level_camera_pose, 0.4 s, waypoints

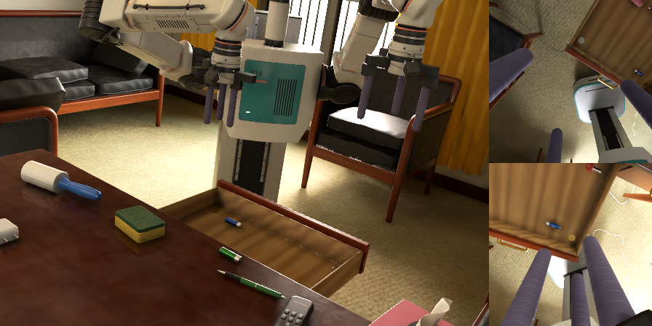R -16 357 1205, -1 100 0, -87 -1 -50, 46. L 347 268 1075, 0 100 0, -99 0 -12, 116. Camera 1333, 4 36 93, 99 -12 0
R496589551499600500413499450046 L587567519500600500401500488116

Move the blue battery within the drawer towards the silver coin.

R515625555500600500429500429046
